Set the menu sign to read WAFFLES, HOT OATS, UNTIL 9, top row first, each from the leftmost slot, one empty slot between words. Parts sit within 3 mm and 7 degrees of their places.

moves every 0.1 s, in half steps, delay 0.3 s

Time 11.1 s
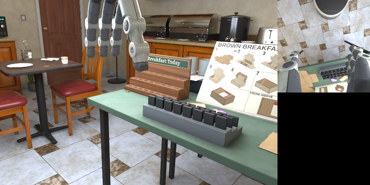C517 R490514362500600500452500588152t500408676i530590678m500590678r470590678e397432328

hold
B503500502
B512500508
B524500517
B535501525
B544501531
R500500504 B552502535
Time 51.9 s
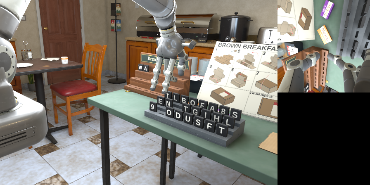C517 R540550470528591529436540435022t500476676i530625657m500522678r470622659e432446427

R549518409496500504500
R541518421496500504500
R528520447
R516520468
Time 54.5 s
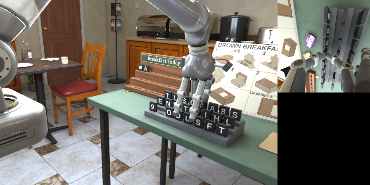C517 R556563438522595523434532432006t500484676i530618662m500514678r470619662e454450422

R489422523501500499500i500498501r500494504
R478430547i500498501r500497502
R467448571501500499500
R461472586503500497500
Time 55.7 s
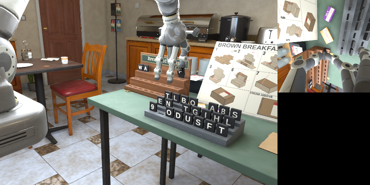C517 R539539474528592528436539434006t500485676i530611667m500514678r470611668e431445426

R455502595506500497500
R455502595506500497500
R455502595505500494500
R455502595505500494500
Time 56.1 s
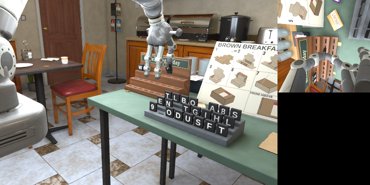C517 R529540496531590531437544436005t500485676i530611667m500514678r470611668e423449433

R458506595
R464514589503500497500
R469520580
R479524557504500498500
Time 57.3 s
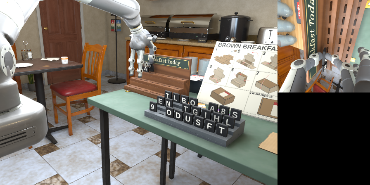C517 R512547537536587535439550439005t500485676i530611667m500514678r470611668e414468450

R500514497495500506500
R501508499
R501506501
R501504501501500499500
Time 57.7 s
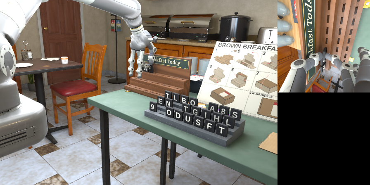C517 R512548536533588533437547438005t500485676i530611667m500514678r470611668e415469450

R504504504511500491500
R506504505518500484500
R503502503511500488500
R501500501504500496500
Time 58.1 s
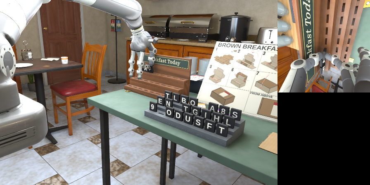C517 R513550537533588534438547438005t500485676i530611667m500514678r470611668e416470451

hold
Rr500499500
Rt500503501i500514489m500499502r500514489
Rt500494501i500512491m500507502r500514489
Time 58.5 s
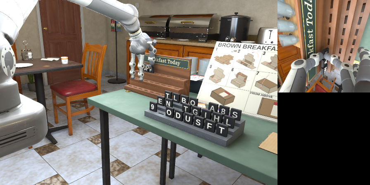C517 R513550538539583540441556442000t500486675i530611667m500510677r470611668e413467449

R500502500503500497500t500489500m500512501r500512491
R499502499504500496500i500505496
R499502499505500494500t500492500r500501499
R500500500505500494500t500495500
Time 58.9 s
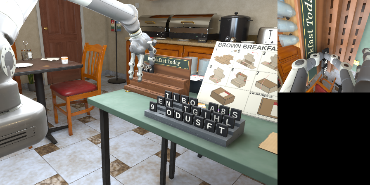C517 R513550538540583540441556442003t500486676i530621660m500512678r470622659e412467449

R499494499t500495501
R497488497t500494501r500503497
R494478492
R494472483t500495501
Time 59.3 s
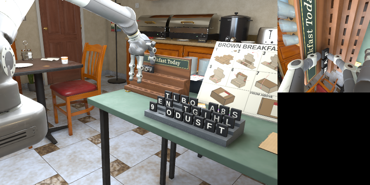C517 R513550537543580543444561444019t500479675i530624657m500521678r470622659e411466448

R496472466t500499500
R504476449499500501500t500501500
R515486432497500503500t500502500
R523496420496500504500
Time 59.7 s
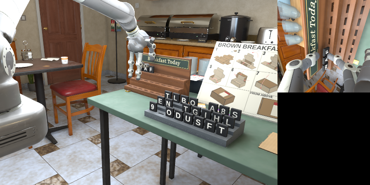C517 R512545535543579543444561444024t500474676i530624657m500521678r470622659e409463446

R529506410496500504500
R533512403495500506500
R535514401495500506500
R535514404493500504500
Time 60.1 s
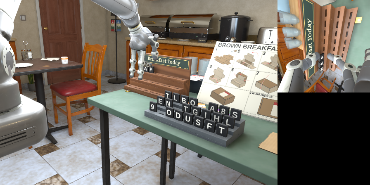C517 R515543519541581542443559443023t500475676i530624657m500521678r470622659e410453438

R536514402492500506500
R536514402493500507500
R536514402493500507500
R535514404493500507500
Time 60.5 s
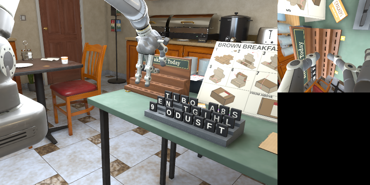C517 R523546496538584539441554440022t500476676i530624657m500521678r470622659e417445429

R536514402493500507500
R536516402492500506500
R536514402492500506500
R533516403493500507500
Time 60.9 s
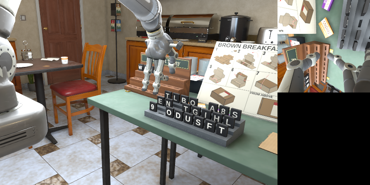C517 R530549477534587535439549438022t500476676i530624657m500521678r470622659e426441422

R536514402493500507500
R536514402492500506500
R535514404495500506500
R536514402495500506500
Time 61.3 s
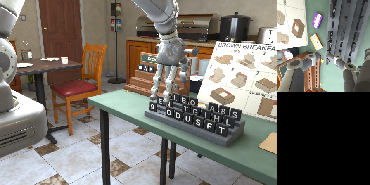C517 R538553455530590531437543436022t500476676i530624657m500521678r470622659e434439417

R538516401493500504500
R535518404494500503500
R531518408496500504500
R528520417
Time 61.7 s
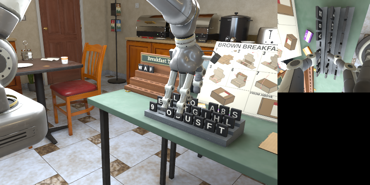C517 R547556430525593526435536433022t500476676i530624657m500521678r470622659e444440413

R522522441
R513520466
R505512486
R501508496
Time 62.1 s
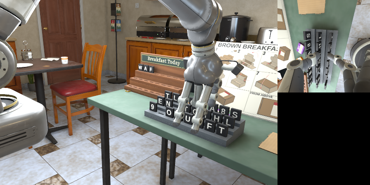C517 R554561411523594524434533432022t500476676i530624657m500521678r470622659e454443409

hold
hold
hold
R500514500499500501500t500505500m500496500r500502498
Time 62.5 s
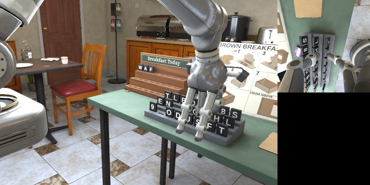C517 R555564408523594524434533432022t500476676i530624657m500521678r470622659e458444408

R500528500
R499526501t500505500m500496500
R497516500t500505500m500495500r500503497
R499508499t500505500
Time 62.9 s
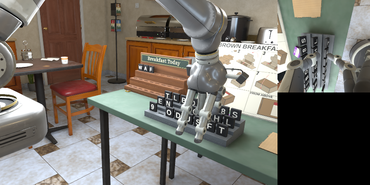C517 R555566408522595523434532432019t500477676i530624657m500520678r470622659e459445409

Rt500505500m500495500
Rt500505500m500495500
Rt500501499m500498499
Rt500502499i500496504m500496498r500501499
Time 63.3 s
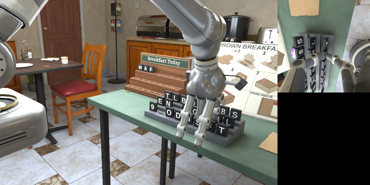C517 R554569408522595523434532432009t500483676i530624657m500515678r470621660e460446409

Ri500494505r500499501
Rt500504499i500493506m500494498r500498502
R500492500r500498501
R500482500i500494505r500498501
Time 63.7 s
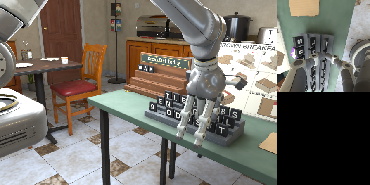C517 R554569408522595523434532432007t500484676i530624657m500514678r470621661e460446409

R500466500
R499450501i500496503r500495504
R498432511i500500499r500494504
R495422520
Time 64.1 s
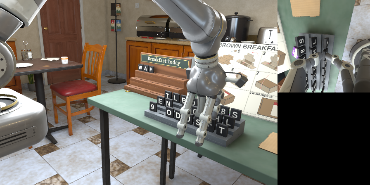C517 R554566408522595523434532432006t500485676i530616664m500514678r470617663e459445409

R486430544501500499500i500499500
R480442569i500497502r500499501
R475462586501500499500
R472480594503500497500
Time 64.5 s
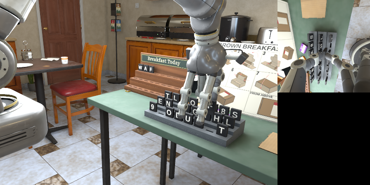C517 R553551411523594523434533432006t500485676i530614665m500514678r470611667e452440407

R469492597503500497500
R470494597503500497500
R471496599504500496500
R470498597506500497500
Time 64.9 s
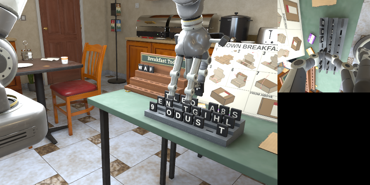C517 R548544431525594525435535433006t500485676i530611667m500514678r470611668e442437409

R470498597506500497500
R471498599504500496500
R471498599504500496500
R470498597504500496500
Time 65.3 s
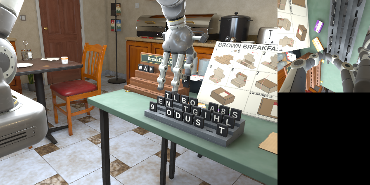C517 R541543453527592528435539434006t500485676i530611667m500514678r470611668e435438415

R470496597504500496500
R470496597506500497500
R470496597506500497500
R471498596504500496500
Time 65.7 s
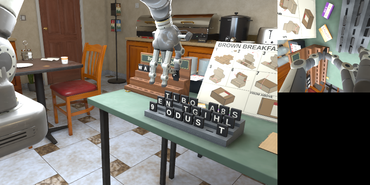C517 R535542472530591530436542435006t500485676i530611667m500514678r470611668e428441422

R470498597504500496500
R471498599504500496500
R471498599504500496500
R472502597
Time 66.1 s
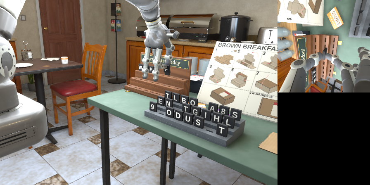C517 R529541494532589532437545437006t500485676i530611667m500514678r470611668e423447431

R475508591504500498500
R480516580
R491520554
R498522528501498499500
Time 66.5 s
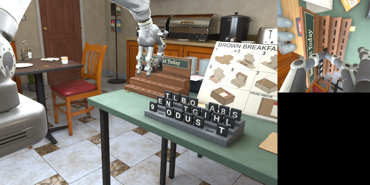C517 R521542519535588534438548438006t500485676i530611667m500514678r470611668e418456440

R502516510
R501506501
R501502499
hold
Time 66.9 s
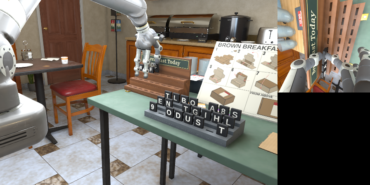C517 R519546530535587534438549438006t500485676i530611667m500514678r470611668e419464447

hold
hold
R500506500500502500500
R500512500499502501500
R500512500
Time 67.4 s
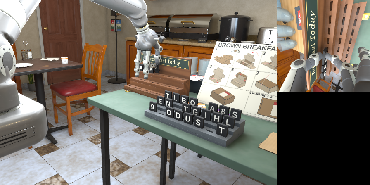C517 R519547530535587535439549438006t500485676i530611667m500514678r470611668e419464447

R501506501
R500504500
R500504500503500500500
R501504501508500494500
